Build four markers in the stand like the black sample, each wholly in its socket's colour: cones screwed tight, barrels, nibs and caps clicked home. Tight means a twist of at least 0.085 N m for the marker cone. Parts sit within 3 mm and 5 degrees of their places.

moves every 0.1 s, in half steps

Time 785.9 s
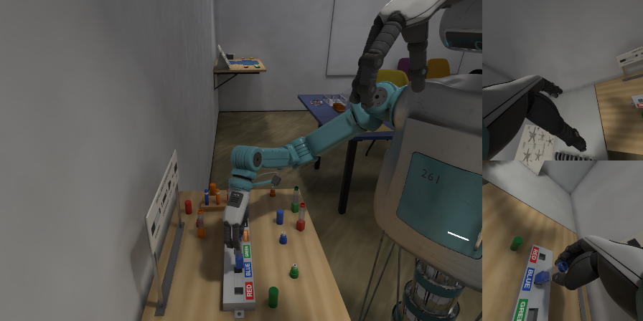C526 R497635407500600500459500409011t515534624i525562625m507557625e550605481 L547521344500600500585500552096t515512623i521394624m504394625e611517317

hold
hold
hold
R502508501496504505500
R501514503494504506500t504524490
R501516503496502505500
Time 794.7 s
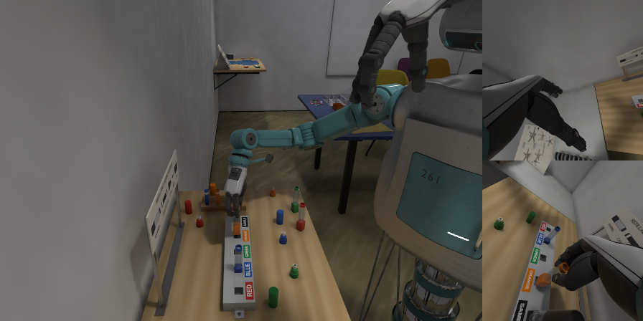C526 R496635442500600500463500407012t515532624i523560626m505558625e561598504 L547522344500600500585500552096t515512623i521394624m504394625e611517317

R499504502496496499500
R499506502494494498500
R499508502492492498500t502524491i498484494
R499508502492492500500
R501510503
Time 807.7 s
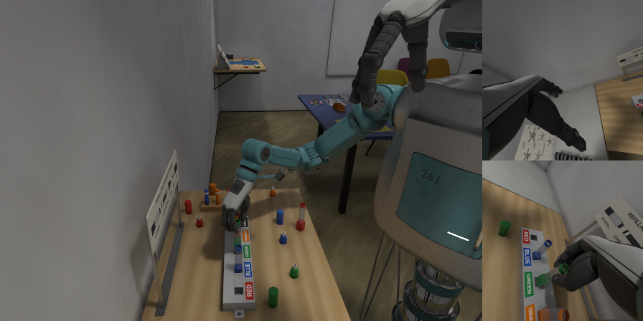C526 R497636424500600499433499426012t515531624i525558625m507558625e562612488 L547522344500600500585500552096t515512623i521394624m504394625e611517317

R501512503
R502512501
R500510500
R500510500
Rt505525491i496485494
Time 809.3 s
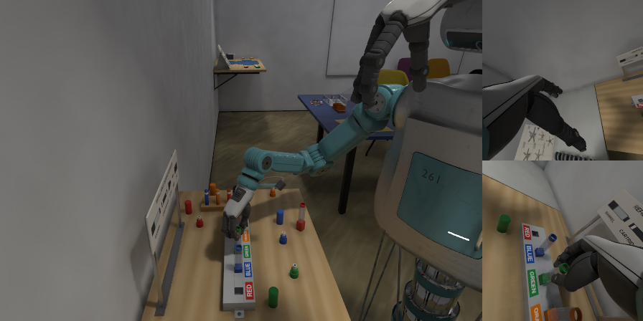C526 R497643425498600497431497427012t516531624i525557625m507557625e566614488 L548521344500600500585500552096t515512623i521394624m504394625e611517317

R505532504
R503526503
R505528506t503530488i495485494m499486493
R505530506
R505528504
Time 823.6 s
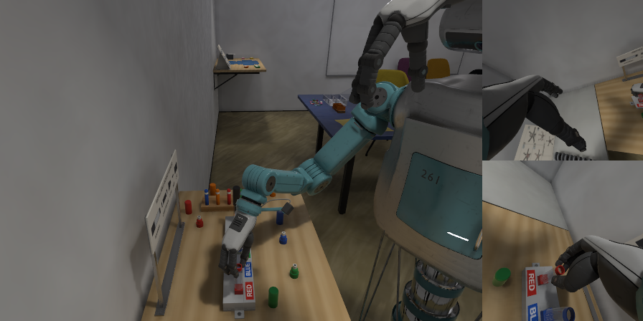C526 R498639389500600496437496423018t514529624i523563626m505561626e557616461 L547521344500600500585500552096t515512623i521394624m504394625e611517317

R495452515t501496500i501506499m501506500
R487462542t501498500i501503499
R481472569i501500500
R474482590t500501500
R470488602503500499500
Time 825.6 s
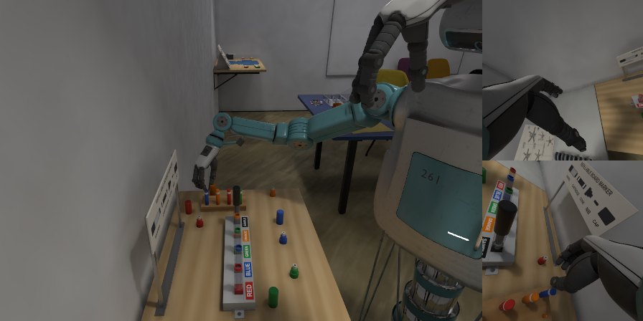C526 R469635485500600499436499423026t515526624i524567625m506567626e552593499 L547521344500600500585500552096t515512623i521394624m504394625e611517317

R487530542
R494520519
hold
hold
R500500500
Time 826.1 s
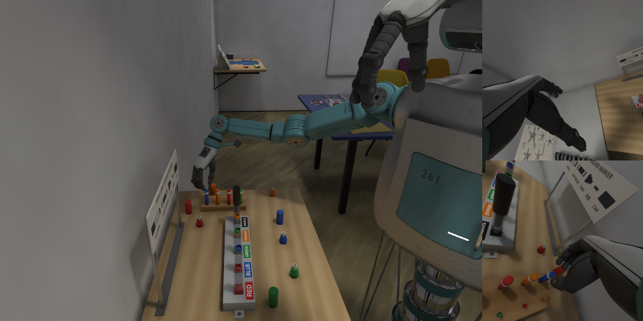C526 R467639491500600500436500423026t515526624i524567625m506567626e549591498 L547521344500600500585500552096t515512623i521394624m504394625e611517317

hold
hold
R500514500t500504500i500495500m500495500
R500528500
R500532500t500504500i500495500m500494500
R498526499t500504500i500495500m500494500
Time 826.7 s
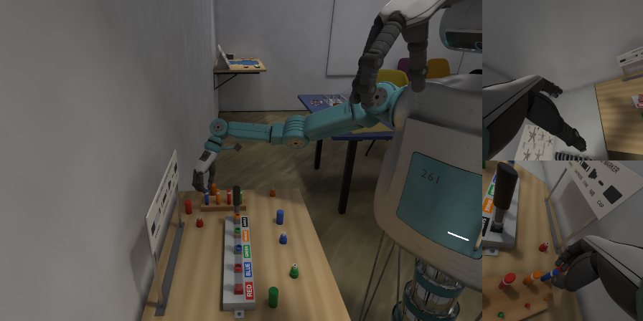C526 R467644491500600500436500423018t515530624i524563625m506562626e549592496 L547522344500600500585500552096t515512623i521394624m504394625e611517317

R500516500i500495500m501494500
Rt500503501i500495500m501494500
R500500500t500504501i500494500m500494500
Rt500504500i500494500m500494500
Rt500501499i500494499m500499499
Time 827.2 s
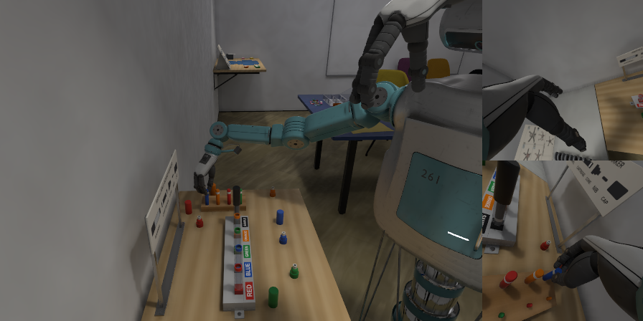C526 R467646491500600500436500423008t515533625i524556626m507554626e548592496 L547521344500600500585500552096t515512623i521394624m504394625e611517317

Rt500506498i499498499m500498498
Rt501509498m499497498
Rt501508498m500498499
R500502500
R500500500t501505499i499497499
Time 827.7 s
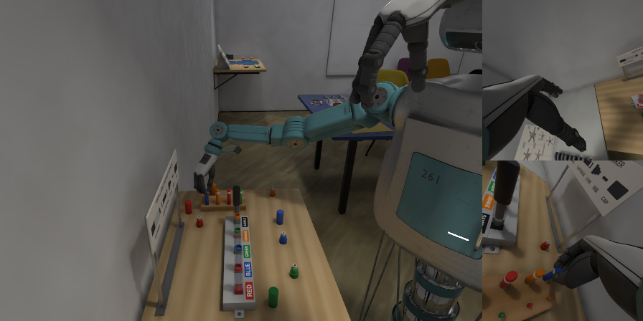C526 R467646491500600500436500423007t515534625i524557626m507554626e548592496 L547521344500600500585500552096t515512623i521394624m504394625e611517317

hold
hold
R500492500i499496499m499497499
R500484500t500506498
R500474500t500507498i499496498
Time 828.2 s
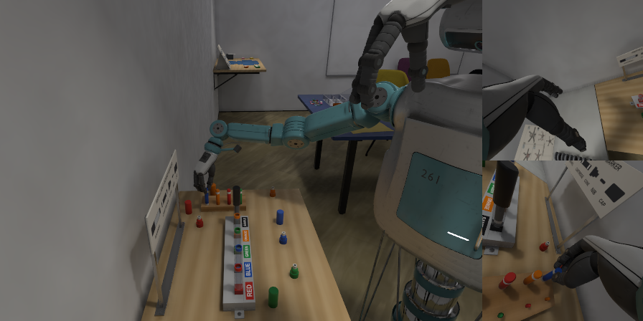C526 R467644491500600500436500423006t515534625i524556626m506554626e548592496 L547522344500600500585500552096t515512623i521394624m504394625e611517317

R501466498
R504460487
R511456470
R522452444
R528452423
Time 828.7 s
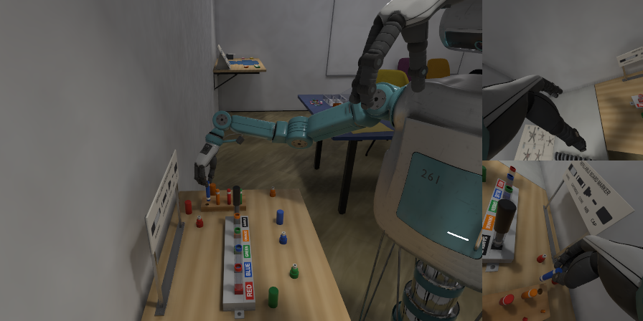C526 R470632483500600500436500423006t515534625i524556625m506554626e552593500 L547521344500600500585500552096t515512623i521394624m504394625e611517317

R532456411t501508498i499496499
R531460407
R532464403i499495499
R535466402t501507498m500497498e502522480
R535468402
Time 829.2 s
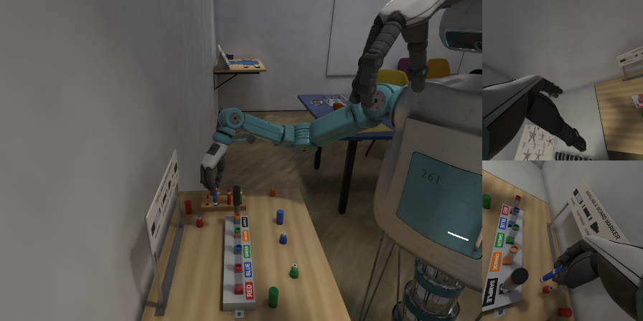C526 R479622458500600500436500423006t515534625i524556626m506554625e556599498 L547521344500600500585500552096t515512623i521394624m504394625e611517317

R535470402
R534472404
R535474402
R535478402
R535480400
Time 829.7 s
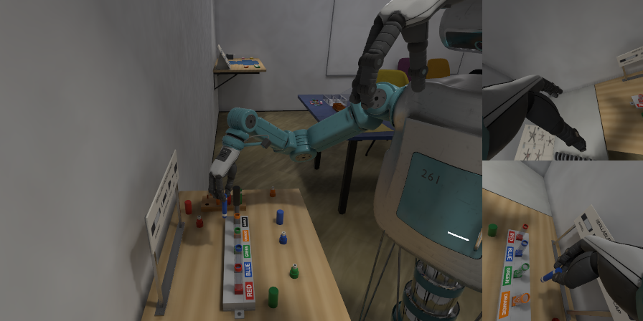C526 R489615432500600500436500423006t515534625i524556626m506554625e552602490 L547521344500600500585500552096t515512623i521394624m504394625e611517317

R535484400
R535488402
R532496410e485516439
R526506422
R518516449
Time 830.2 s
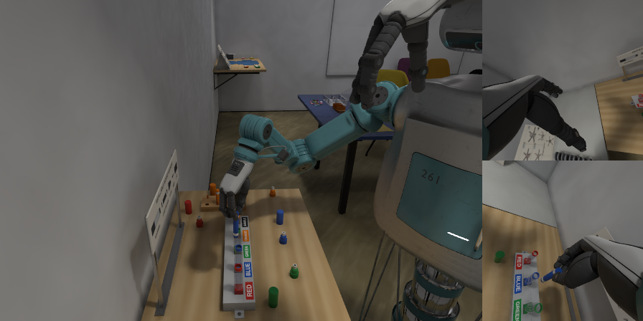C526 R497614408500600500436500423006t515534625i524556626m506554625e548605476 L547522344500600500585500552096t515512623i521394624m504394625e611517317

R510520476
R504516493
hold
hold
hold
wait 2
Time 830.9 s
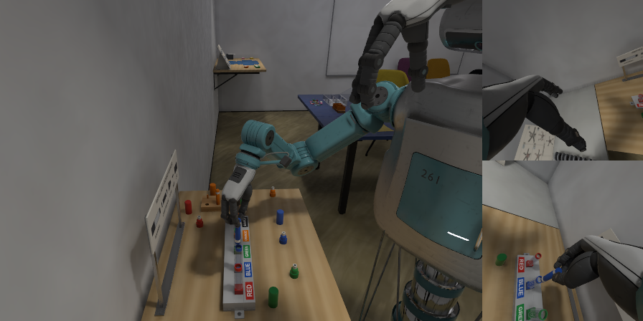C526 R498617407500600500436500423006t515534625i524556626m506554625e549607474 L547521344500600500585500552096t515512623i521394624m504394625e611517317

hold
R501504498
R503506497
R503506497498502499500t500507498i499495498m500498500
R503506497
R503508499
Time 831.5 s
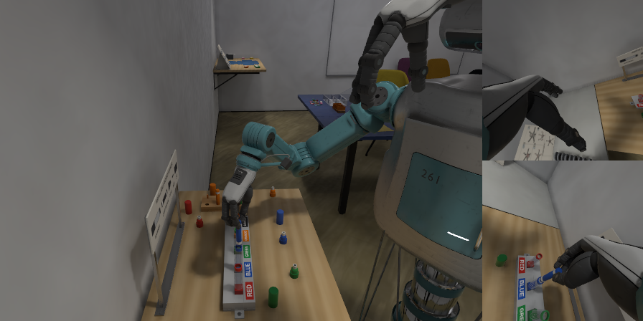C526 R498618406500600499436500423006t514534625i524556626m506554626e550607474 L547522344500600500585500552096t515512623i521394624m504394625e611517317

R500510500
R500512500
R500510500
R500510500
hold
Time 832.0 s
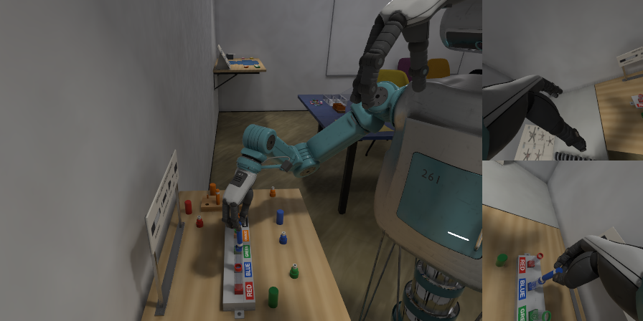C526 R498620406500600499436499424006t514535624i524556625m506554626e550608474 L548521344500600500585500552096t515512623i521394624m504394625e611517317

hold
hold
hold
R502504501t502507498
R502498501
R500492500
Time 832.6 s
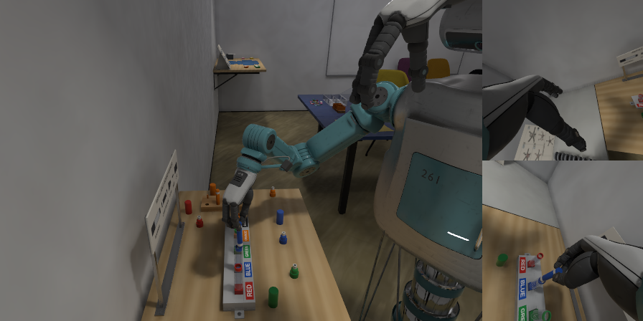C526 R498619406501600499436500423006t514534624i524556625m506554626e550608474 L547522344500600500585500552096t515512623i521394624m504394625e611517317

R500488500
Rt502505499i499496499
hold
hold
hold
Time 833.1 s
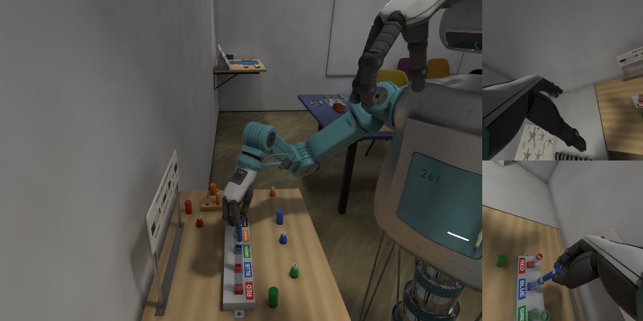C526 R498618406500600499436500423007t515534625i524556626m506554626e549607474 L547521344500600500585500552096t515512623i521394624m504394625e611517317

hold
R500502500501500504500
R500504500500498508500
R502508501
R500510500
R500510500
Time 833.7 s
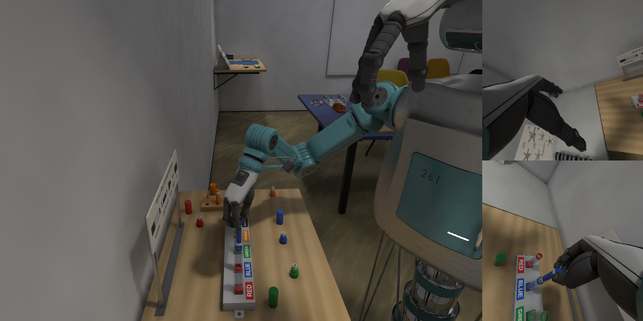C526 R498619406497600499436497423007t515534625i524556626m506554626e551608475 L547521344500600500585500552096t515512623i521394624m504394625e611517317

R500510500
R500508500
hold
hold
hold
hold
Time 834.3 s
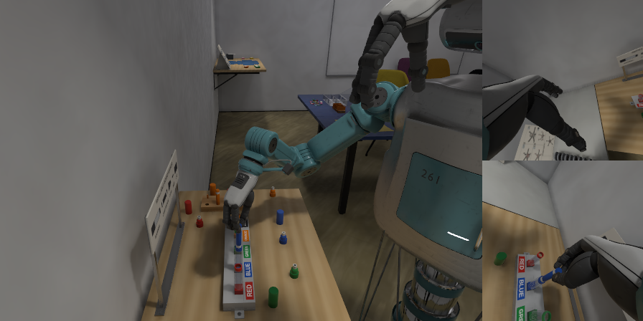C526 R498621406497600499436497423007t515534625i524556626m506554626e551609475 L547521344500600500585500552096t515512623i521394624m504394625e611517317

R500512500
R498526499
R497540501
R497548503498502499500
R497548503
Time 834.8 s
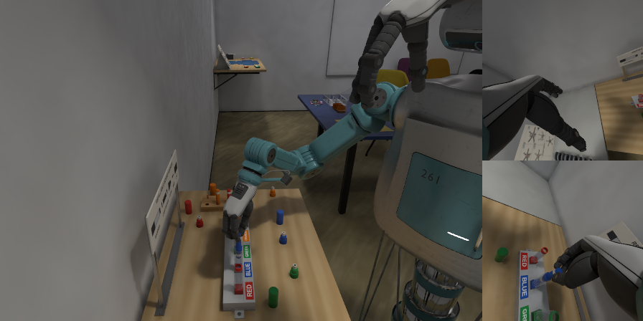C526 R498630406497600498436497423007t515534625i524556626m506554626e555611477 L547522344500600500585500552096t515512623i521394624m504394625e611517317

R497542503499500497500
R497532503t500506498m500499499
R497522501499500497500
hold
hold
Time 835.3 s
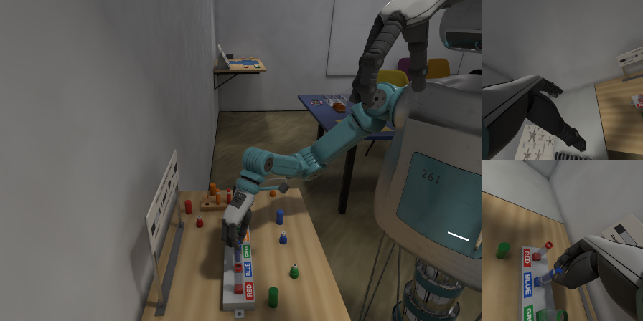C526 R497635407499600497436497423006t515534624i524556626m506554625e557613477 L548521344500600500585500552096t515512623i521394624m504394625e611517317

hold
Rt500507498i499495498
R501504503t500508498m500498500
hold
hold
hold
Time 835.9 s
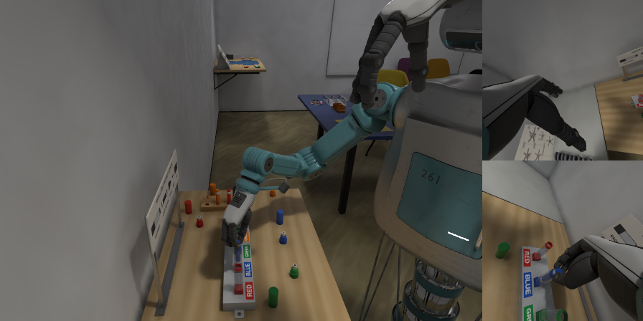C526 R497635407498600497436497423006t514534624i524556625m506554626e557613477 L548521344500600500585500552096t515512623i521394624m504394625e611517317

R500506500t501504499i500498499m500499499
Rt500500499i500500501m500500499
Rt500499500i500501500m500501500
R502500501t500498500i500502500m500502501
R502482501t500498500i500502499m500503501
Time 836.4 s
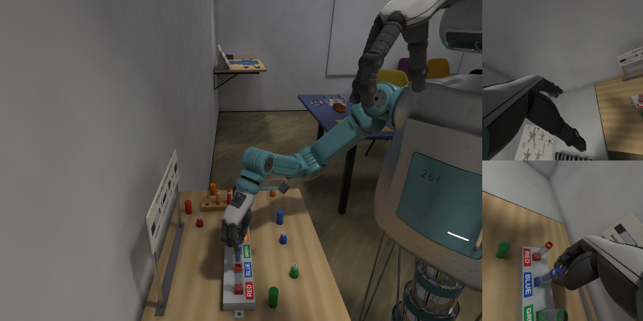C526 R497635407499600497436497423009t514532624i524557626m506554625e557613477 L547522344500600500585500552096t515512623i521394624m504394625e611517317

R501458504500498500500t500497500i500503500m500504501
R499434516500496500500t500493500i500509500m500512500
R501424536500492500500i500509500
R502430561500490500500t501497500
R502442582501490498500e499470552
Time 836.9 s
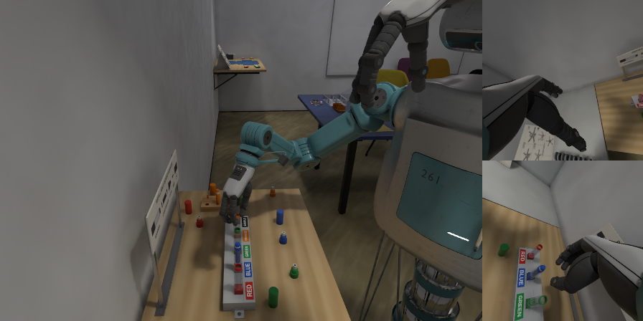C526 R497618416499600497441497420026t515526624i524567625m506567625e553607483 L547521344500600500585500552096t515512623i521394624m504394625e611517317

R501458597503490499500e511474560
R501472603503490499500e522476565
R501484605503490499500e530480564
R501492605501490498500e535484557
R503502606500490500500e537490549
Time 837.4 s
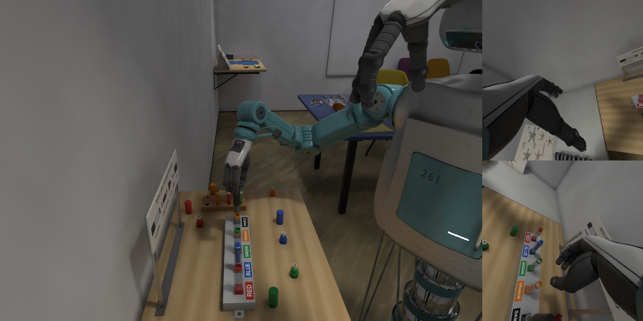C526 R498613444499600498448498414026t515526624i524567625m506567626e559601499 L547522344500600500585500552096t515512623i521394624m504394625e611517317

R503508606502490501500e538494541
R503514606503490499500e534496532
R501520605503490499500
R501530603503490499500
R503538599503490499500
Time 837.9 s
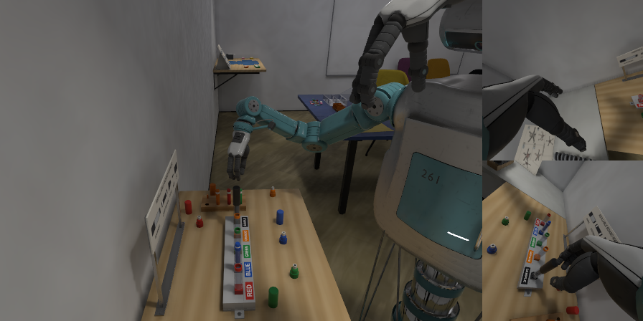C526 R498618472500600498457498410026t515526624i524567625m506567626e568600507 L547521344500600500585500552096t515512623i521394624m504394625e611517317

R502548595503490499500
R502556589502490501500
R500566573502490501500
R501572559504492499500
R501566536504494499500
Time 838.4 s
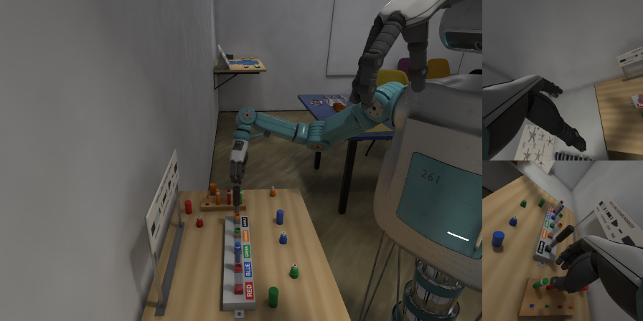C526 R499635491500600499464500407026t515526624i524567625m506567626e572600509 L547522344500600500585500552096t515512623i521394624m504394625e611517317

R501550517502494501500
R499528504
hold
hold
hold
hold
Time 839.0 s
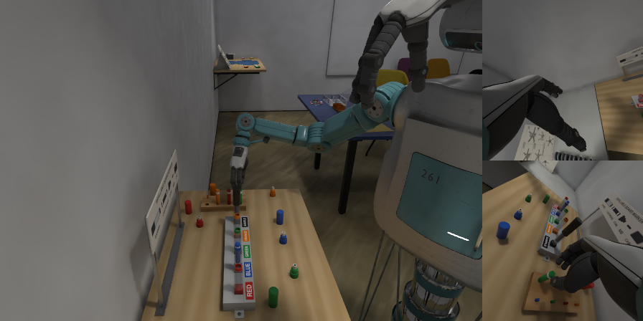C526 R499640492500600500466500406026t515526624i524567625m506567626e573601509 L547521344500600500585500552096t515512623i521394624m504394625e611517317

R500514500t500506500i500495500m500495500
R500528500
R501530498i500495500m500494500
R500524500t500505500i500494500m500494500
R500514500t500504500i500495500m500494500
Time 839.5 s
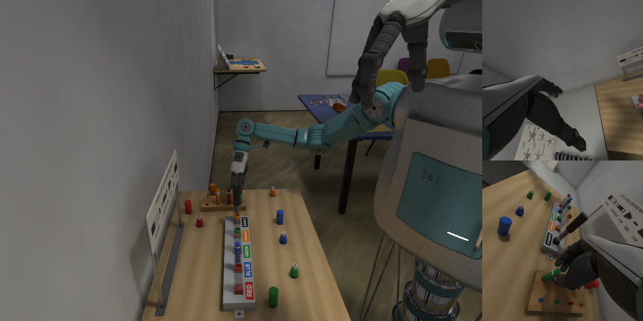C526 R499645492500600500466500406014t515532624i524562626m506561626e573603508 L547522344500600500585500552096t515512623i521394624m504394625e611517317

Rt500504500i500494500m500494500
R500500500t500504500i500494500m500494500
Rt499500500i500496500m500499500
Rt500505499i499498499m500498499
Rt501507498m500498498
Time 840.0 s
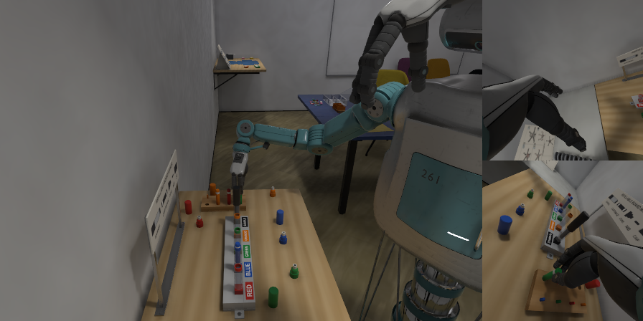C526 R499646492500600500466500406008t515533625i524556626m506556626e573603507 L547521344500600500585500552096t515512623i521394624m504394625e611517317

R500500500t501509498i499497499m500496499
R500494500t501507498
R500486500m500496499
R500474500
R503466499t501507498
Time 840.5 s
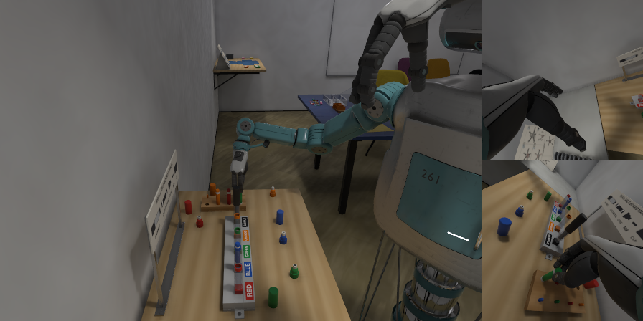C526 R499643492500600500466500406007t515535625i524557626m507555626e573602508 L547522344500600500585500552096t515512623i521394624m504394625e611517317

R513460492
R526458479
R533452454i499496498
R530448432t501508498m499496498
R524450417
